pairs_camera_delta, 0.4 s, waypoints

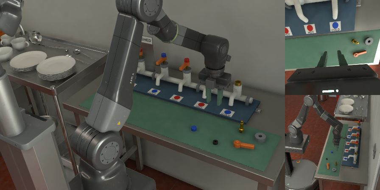R 273 20 1335, 9 83 55, 82 25 -51, 32. Base. Camera 894, -9 -83 -55

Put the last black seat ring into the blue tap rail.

position x=-6 y=+119 z=-53 rotation rx=-0.1 ry=-0.4 rz=-0.2 | base forward=+0 left=+0 turn_left=+0.0
